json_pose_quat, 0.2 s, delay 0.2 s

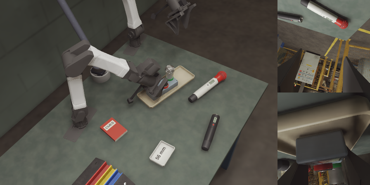R 318 -13 874, 28 59 -76, -90 44 1, 62. L 369 184 1118, 64 -25 -72, 22 97 -14, 75. Camera 704 -859 1960, -32 57 -76, 91 42 -7
{"right": {"position": [0.318, -0.013, 0.874], "rotation": [0.293, -0.493, 0.797, 0.189], "gripper": 0.062}, "left": {"position": [0.369, 0.184, 1.118], "rotation": [0.357, 0.077, 0.925, -0.104], "gripper": 0.075}}

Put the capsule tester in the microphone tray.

{"right": {"position": [0.321, -0.010, 0.872], "rotation": [0.300, -0.491, 0.795, 0.193], "gripper": 0.052}}
